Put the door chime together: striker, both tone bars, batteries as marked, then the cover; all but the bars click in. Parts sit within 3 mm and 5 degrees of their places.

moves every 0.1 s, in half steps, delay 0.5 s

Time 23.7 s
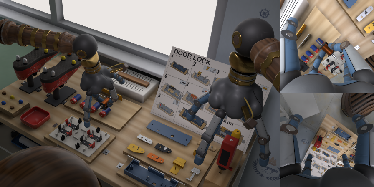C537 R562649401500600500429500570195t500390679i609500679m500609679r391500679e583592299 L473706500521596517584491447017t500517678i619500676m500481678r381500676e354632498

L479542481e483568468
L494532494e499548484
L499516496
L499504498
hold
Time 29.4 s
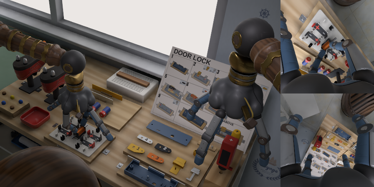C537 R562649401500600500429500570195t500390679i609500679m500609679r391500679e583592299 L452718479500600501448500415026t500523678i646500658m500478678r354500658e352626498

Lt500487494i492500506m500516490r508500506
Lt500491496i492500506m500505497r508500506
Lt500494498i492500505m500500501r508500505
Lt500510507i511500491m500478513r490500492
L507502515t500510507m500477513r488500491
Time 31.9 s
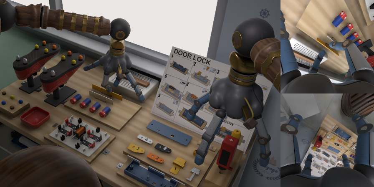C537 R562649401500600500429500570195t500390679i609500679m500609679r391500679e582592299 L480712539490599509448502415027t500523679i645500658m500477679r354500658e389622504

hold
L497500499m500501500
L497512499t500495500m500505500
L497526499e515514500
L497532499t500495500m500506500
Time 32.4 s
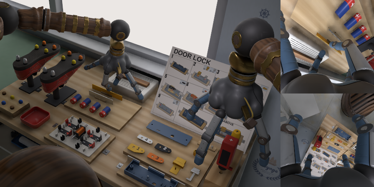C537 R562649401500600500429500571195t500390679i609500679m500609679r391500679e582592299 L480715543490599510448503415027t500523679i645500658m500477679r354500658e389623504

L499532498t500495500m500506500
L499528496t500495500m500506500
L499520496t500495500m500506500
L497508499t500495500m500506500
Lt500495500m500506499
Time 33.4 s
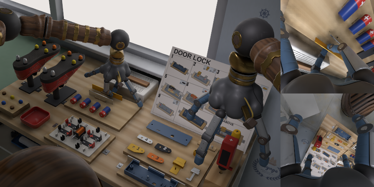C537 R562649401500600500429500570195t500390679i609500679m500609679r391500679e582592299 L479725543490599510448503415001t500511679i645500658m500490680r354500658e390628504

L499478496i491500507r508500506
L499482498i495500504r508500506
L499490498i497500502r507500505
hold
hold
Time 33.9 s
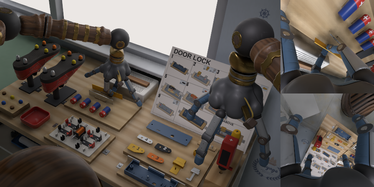C537 R562649401500600500429500570195t500390679i609500679m500609679r391500679e582592299 L479723543490599510449503414000t500508678i636500666m500492678r360500663e390627504

L502478487i498500501r499500499e506488500
L505460471i497500502e507474502
L505452450501502502500i496500502
L500456429
L489468418503500503500
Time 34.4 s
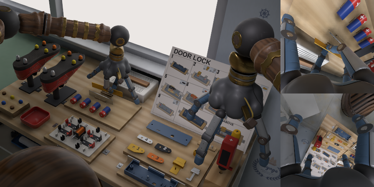C537 R562649401500600500429500570195t500390679i609500679m500609679r391500679e582592299 L479721543490599510449503414000t500508678i630500671m500492678r373500672e390626504

L475482414503500503500t500478485i496500502e484482501
L468494412501502504500e482484502
L463498411499502504500i495500502
L465504410499500504500
L467510410499500504500i496500501e494506500
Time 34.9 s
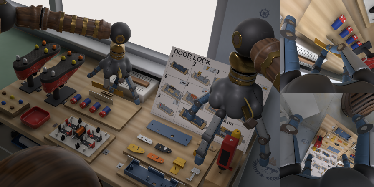C537 R562649401500600500429500571195t500390679i609500679m500609679r391500679e582592299 L479711528488599512448504415000t500508678i625500673m500492678r376500674e386619504

L470512413501500504500i496500502e500504500
L474514418501502504500e506506500
L480514431
L486510450
L491506471
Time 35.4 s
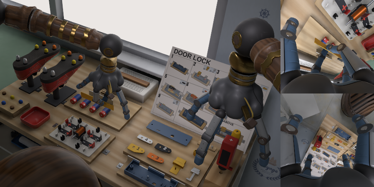C537 R562649401500600500429500570195t500390679i609500679m500609679r391500679e582592299 L470711503486598514447504415000t500508678i618500676m500493678r376500674e380617504

L496502487
L498500494
hold
hold
hold
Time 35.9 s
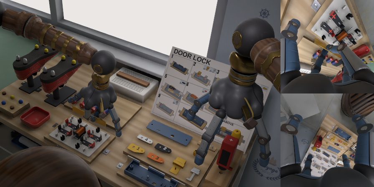C537 R562649401500600500429500570195t500390679i609500679m500609679r391500679e582592299 L466714487484598515446504416000t500508678i615500677m500493678r376500674e380619504

L497514497501500502500
L497530497501502504500
L497528497503502503500
L499516498
L503508495
L505504494499500498500
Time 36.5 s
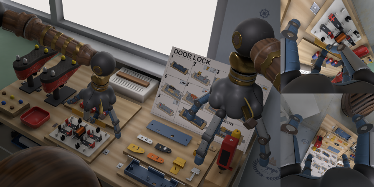C537 R562649401500600500429500570195t500390679i609500679m500609679r391500679e582592299 L465716487484598515446503416000t500508678i615500677m500493678r376500674e380620504

L503502495496500495500
L499502498495500491500e479504498
L496504499496500493500
L496506499496500495500
L497506499
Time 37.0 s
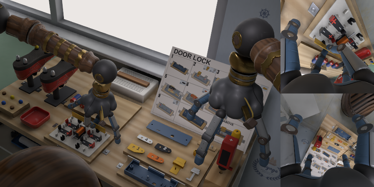C537 R562649401500600500429500570195t500390679i609500679m500609679r391500679e582592299 L466721486482597516445504416000t500508678i615500677m499492678r376500674e382623504

L497502499
hold
hold
Lt500488493m501518488r497500498
Lt500501500m500501500r499500500
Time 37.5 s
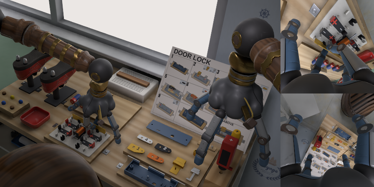C537 R562649401500600500429500571195t500390679i609500679m500609679r391500679e583591299 L466723486488598512445504416000t500508678i615500677m499492678r376500674e377624503

L497498499m500499500
L497496499t500501500m500499500
Lt500502500m500499499r500500501
L497490499t500503500i502500499m500498499
L500466500t500510500i515500492m500490499r490500493
L505444509i519500489m500489500r486500490
L518450536i519500488m500492501r489500492e507474502
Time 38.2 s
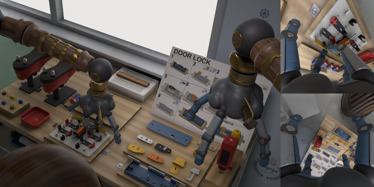C537 R562649401500600500429500570195t500390679i609500679m500609679r391500679e583591299 L466722486488598512445504416001t500510678i615500677m500490679r376500674e377624503

L529468566t500502501i516500489r485500488e518478503
L539486582500498500500i512500491e532492502
L539498588500496500500r489500491e532502502
L527500592i503500497
L515504594502498499500r493500494
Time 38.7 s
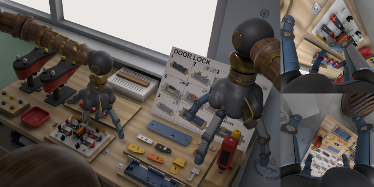C537 R562649400500600500429500570195t500390679i609500679m500609679r391500679e583591299 L467713490488598512445504416020t500520678i633500667m500480678r368500669e377619504

L502506592i502500498r495500496
L490510587502498499500r496500496e506508500
L483510573i504500496e506504500
L483506554
L489504531
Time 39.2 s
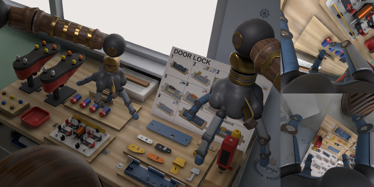C537 R562649401500600500429500570195t500390679i609500679m500609679r391500679e583591299 L476712515487599511447503415022t500521679i643500660m500479679r358500661e383619504

L493502513
hold
hold
L499498498
hold
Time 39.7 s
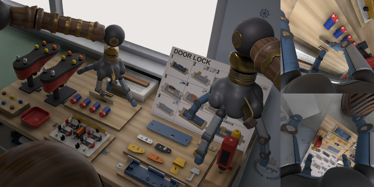C537 R562649401500600500429500571195t500390679i609500679m500609679r391500679e583591299 L473715533487599511448503414022t500521679i643500660m500479679r354500658e382620504

hold
hold
hold
hold
hold
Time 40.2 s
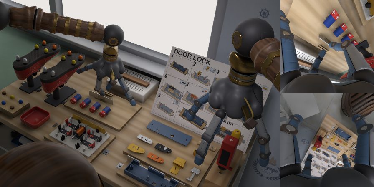C537 R562649401500600500429500571195t500390679i609500679m500609679r391500679e583591299 L473715534487598512448503415022t500521679i643500660m500479679r354500657e382620504

hold
hold
hold
hold
hold
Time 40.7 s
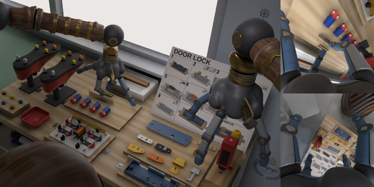C537 R562649401500600500429500571195t500390679i609500679m500609679r391500679e583591299 L473715534487598512448503415022t500521679i643500660m500479679r354500657e382620504

hold
hold
hold
hold
L499512498t500497500i503500497m500503500
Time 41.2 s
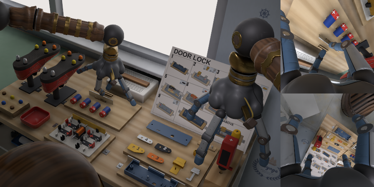C537 R562649401500600500429500570195t500390679i609500679m500609679r391500679e583591299 L473715534487598512448503415022t500521679i643500660m500479679r354500657e382620504

L499526498t500495500m500505500
L497534499t500494500m500505500
L497534499t500494500m500506500
L497528499t500494500m500506500
L499520496t500494500m500506500
L499508498502498499500t500494499m500506499
Lt500497499
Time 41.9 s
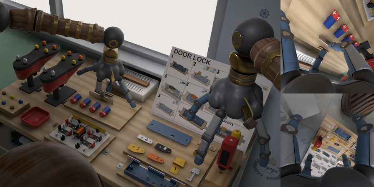C537 R562649401500600500429500570195t500390679i609500679m500609679r391500679e583591299 L473719534487598512448503415015t500517679i642500661m500482679r354500657e383623504

L499494498500500500500t500491494i502500498m500514491r503500503
L499488498t500482488i498500501m500527481r507500506
L499480498t500476482i495500504m500534472r508500506
L497478499t500477483i494500505m500533474r508500506
L497484499i495500503r508500506
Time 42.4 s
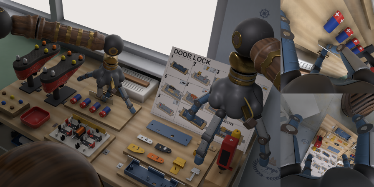C537 R562649401500600500429500570195t500390679i609500679m500609679r391500679e583591299 L472725534487598512449504414000t500509680i642500661m500489680r354500657e383627504

L499492496t500477484i496500503r508500505
L499496498i496500502r508500505
Li494500503r508500505
Li496500502r508500505
Li493500504r509500505
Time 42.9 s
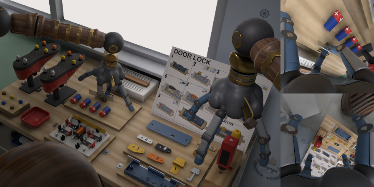C537 R562649401500600500429500570195t500390679i609500679m500609679r391500679e583591299 L472721534487598512449504414000t500507678i634500668m499491678r363500665e382625504

L500494494i493500504r509500504
L503474482
L506454467
L507440443501500502500
L505436423501500504500i498500501r501500501
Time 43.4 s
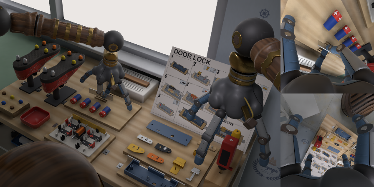C537 R562649401500600500429500571195t500390679i609500679m500609679r391500679e583591299 L472721534487598512449503414000t500507678i626500672m499491678r375500672e382625504

L490446409501502504500
L474464403e484476501
L458480402501500504500e479480498
L448490403501500504500e476494497
L444498404499500504500e476496497
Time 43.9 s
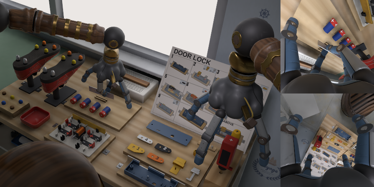C537 R562649401500600500429500571195t500390679i609500679m500609679r391500679e583591299 L474711524486598513449504414000t500507678i620500676m499491678r384500676e381619504

L446502404499502504500e480502498
L450506401e493504498
L453514399499500504500e501512502
L460518399499500504500e514520504
L465526404e521528502
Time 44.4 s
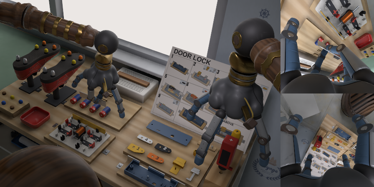C537 R562649401500600500429500570195t500390679i609500679m500609679r391500679e582592299 L464704498484598515447505415000t500507678i618500676m499491678r384500677e373614503

Re500506506 L479532435499500503500e521528502
L490538468e517530501
L494532487e506526500
L496516493e506510500
Le504500501
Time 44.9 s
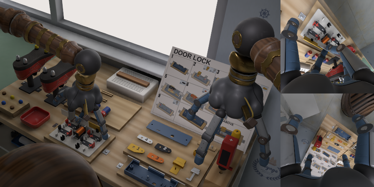C537 R562649400500600500429500571195t500390679i609500679m500609679r391500679e583592299 L452708471482597516446504416000t500507678i618500676m499492678r384500677e373618503

L499498498
hold
hold
L499514498504502505500
L499528498507502508500
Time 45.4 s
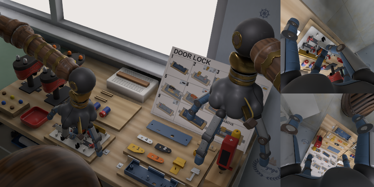C537 R562649401500600500429500570195t500390679i609500679m500609679r391500679e583592299 L450715464481597516446503416000t500507678i618500676m499492678r384500677e376622503

L499526498504502507500
L499518498
L503508495499500498500
L505502494
L503502497498500494500
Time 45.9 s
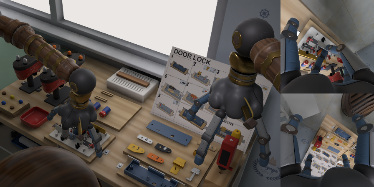C537 R562649401500600500429500571195t500390679i609500679m500609679r391500679e583592299 L450717464479596518445503416000t500507678i618500676m499491678r384500677e380623504

L499504498495500491500
L496504501496500493500
L496506501496500495500
L496506501
hold
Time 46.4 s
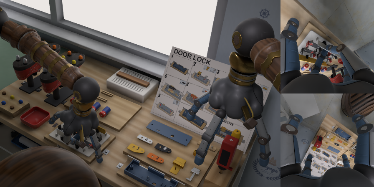C537 R562649401500600500429500570195t500390679i609500679m500609679r391500679e583592299 L450721464478596518445503416000t500507678i618500676m499492678r384500677e381626504

L499500498
L499500498
hold
hold
Lt500488493m501518489
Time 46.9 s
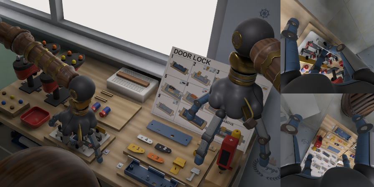C537 R562649401500600500429500571195t500390679i609500679m500609679r391500679e583592299 L450723464483597515445503416000t500507678i618500676m499492678r384500677e375627503

L499498498t500501500m500501500
Lm500499500
L497492499t500501499m500499499
L498468501t500501499m500498499
L502444508t500502499m500498499e495460504
L514436531499500496500t500509500i511500494m500491500r487500494
L526442555496498495500t500514501i516500490m500486501r483500491
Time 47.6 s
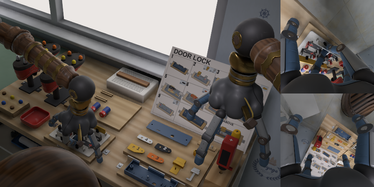C537 R562649401500600500429500570195t500390679i609500679m500609679r391500679e583592299 L450722464483597515445503416000t500509679i618500676m499490679r384500677e375627503

L534456573494498495500t500517501i516500490m501482501r479500487
L539470582494498494500t500518501i515500489m501481501r483500488
L540482586494498494500t500518501i512500491m500481501r489500491e494496500
L540492586494498494500t500515500i509500493m500484500r493500494e504500501
L540502586496498493500m500490500r495500496e509510501
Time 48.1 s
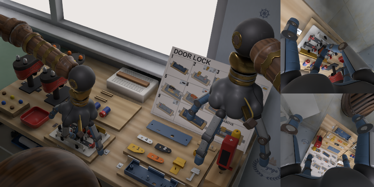C537 R562649400500600500429500570195t500390679i609500679m500609679r391500679e582592299 L452711469484598514445504416012t500516678i624500673m499484678r377500674e371619503

L540508586496498493500e513520502
L539516582496498493500i501500499e524522503
L537526576498498492500e524522503
L526532555e526524502
L514532529
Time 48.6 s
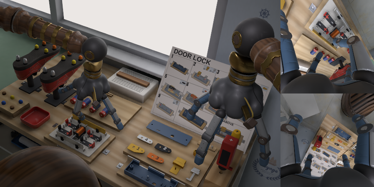C537 R562649401500600500429500571195t500390679i609500679m500609679r391500679e583592299 L464705492489599507447500415065t500543679i645500659m500458679r358500661e370618503

L506524511i502500498
L501512502
hold
L499500498
hold
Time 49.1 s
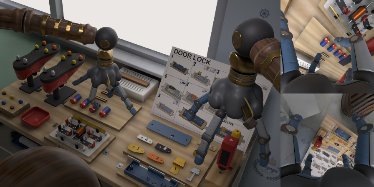C537 R562649401500600500429500570195t500390679i609500679m500609679r391500679e582592299 L473712512493600503449499414070t500545679i644500659m500455679r356500659e375624503

hold
L499512498t500498500i502500498m500503500
L499526498500498500500t500495500m500505500
L499534498
L501534497t500495500m500505500
L499526498t500495500m500505500
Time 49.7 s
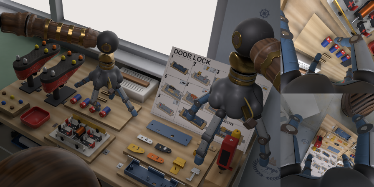C537 R562649401500600500429500570195t500390679i609500679m500609679r391500679e582592299 L474715513494600504449500414070t500545679i644500659m500455679r356500659e375625503

L497518499t500495500m500505500
L497510497t500495500m500505500
Lt500496500m500505500
L499498498t500495500m500505500
Lt500495500m500505500
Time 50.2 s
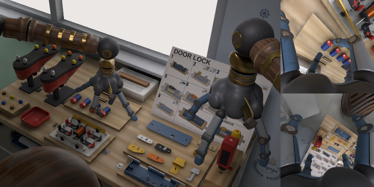C537 R562649401500600500429500571195t500390679i609500679m500609679r391500679e582592299 L474722513494600504449500414058t500539679i643500660m500461679r356500659e376630503

Lt500497499m500505498r499500499
Lt500492496i499500500m500513494r502500501
L499494498t500487493i495500504m500521489r506500505e509492501
L499470498t500486492i493500506m500521489r508500506
L499446498500502500500t500485493i494500504m500522490r506500505
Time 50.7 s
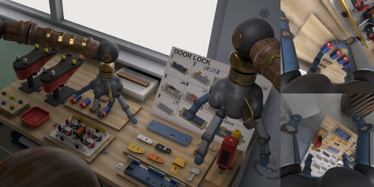C537 R562649401500600500429500570195t500390679i609500679m500609679r391500679e582592299 L474725513494600504449500414046t500533679i643500660m500466679r356500659e376631503

L494440495499510498500i495500503r504500503
L491444492497522499500i495500503r502500501
L487456492497530497500i492500505e487476500
L484466490497534497500i492500505r502500501e479478498
L481474487499534496500i493500504r505500503e476486497
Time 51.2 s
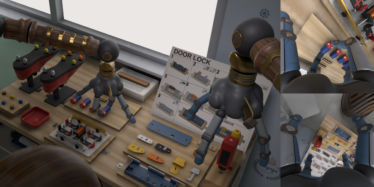C537 R562649401500600500429500571195t500390679i609500679m500609679r391500679e583592299 L474722513494600504449500414043t500531678i636500666m500469678r365500667e376629503

L478480484499534496500e473492496
L476482484497534497500i497500501r505500503e475494495
L476486484497534497500i497500501e471494495
L477490482499536496500i497500501r503500501
L476490483499536496500i496500502
